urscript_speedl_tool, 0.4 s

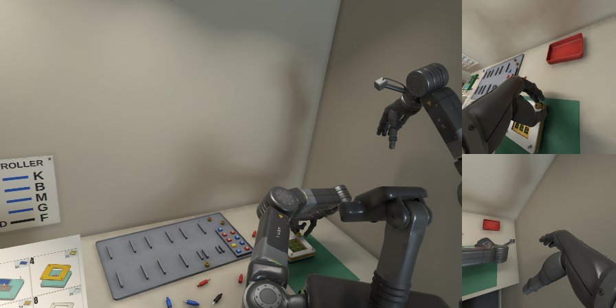R 500 305 945, 0 100 0, 14 0 99, 96, tips 15 -12 123, 21 106 124, 4 106 125, -13 107 122, -28 104 102. L 348 749 1062, 0 100 0, 89 0 -46, 20, tips 15 -30 124, 24 -63 125, 6 -67 126, -10 -40 66, -21 -39 60. Base. Camera 1599, 4 39 92, 99 -10 0

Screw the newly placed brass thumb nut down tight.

speedl(in_tool([0.001, -0.001, -0.001, 0.00, 0.00, 0.00]), a=5) # right
rq_move(0) # right
set_thumb([0.000, 0.000, 0.000]) # right
set_index([0.000, 0.000, 0.000]) # right
set_middle([0.000, 0.000, 0.000]) # right
set_ring([0.000, 0.000, 0.000]) # right
set_little([0.000, 0.000, 0.000]) # right
speedl(in_tool([-0.022, -0.011, -0.001, 0.00, 0.00, 0.00]), a=5) # left
rq_move(207) # left
set_thumb([0.000, 0.000, 0.000]) # left
set_index([0.000, 0.000, 0.000]) # left
set_middle([0.000, 0.000, 0.000]) # left
set_ring([0.000, 0.000, 0.000]) # left
set_little([0.000, 0.000, 0.000]) # left
set_base([0.000, 0.000, -0.002])
